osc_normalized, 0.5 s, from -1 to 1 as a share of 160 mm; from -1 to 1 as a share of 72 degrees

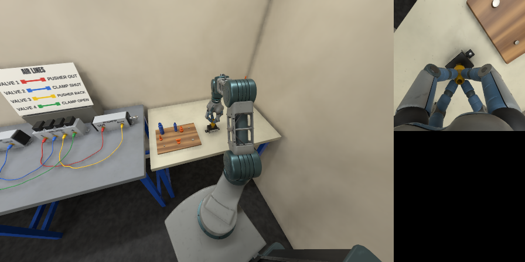R 536 -323 110, 0 0 -100, 98 -19 0, 17, tips 0 -18 156, 18 0 156, 0 18 156, -17 0 157. Base. Camera 8 123 742, 58 -34 -74, -50 -86 0

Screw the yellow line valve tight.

[-0.002, -0.001, -0.002, 0.002, 0.000, -0.798, 0.98, 0.000, 0.000, 0.000, 0.000, 0.000, 0.000, 0.000, 0.000, 0.000, 0.000, 0.000, 0.000, 0.000, 0.000, 0.000]
